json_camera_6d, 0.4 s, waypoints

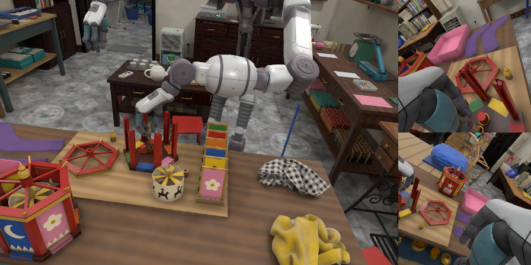R -423 -365 1139, -8 84 54, -27 50 -82, 26, tips 22 35 153, 30 82 155, 6 81 154. L -184 -13 1011, -6 83 55, 90 -20 40, 0, tips 22 -48 153, 30 -66 154, 6 -72 155. Camera 694, 8 -84 -54
{"right": {"position": [-0.423, -0.365, 1.139], "rotation": [0.959, 0.213, -0.186, -0.271, 0.503, -0.821], "gripper": 0.026, "thumb": [0.022, 0.035, 0.153], "index": [0.030, 0.082, 0.155], "middle": [0.006, 0.081, 0.154]}, "left": {"position": [-0.184, -0.013, 1.011], "rotation": [-0.440, -0.521, 0.731, 0.896, -0.197, 0.399], "gripper": 0.000, "thumb": [0.022, -0.048, 0.153], "index": [0.030, -0.066, 0.154], "middle": [0.006, -0.072, 0.155]}}

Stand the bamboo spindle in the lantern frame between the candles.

{"right": {"position": [-0.423, -0.365, 1.139], "rotation": [0.959, 0.213, -0.186, -0.271, 0.503, -0.821], "gripper": 0.026, "thumb": [0.022, 0.035, 0.153], "index": [0.030, 0.082, 0.155], "middle": [0.006, 0.081, 0.154]}, "left": {"position": [-0.187, 0.010, 1.026], "rotation": [-0.441, -0.520, 0.731, 0.896, -0.199, 0.398], "gripper": 0.000, "thumb": [0.021, -0.054, 0.151], "index": [0.029, -0.065, 0.153], "middle": [0.006, -0.064, 0.152]}}
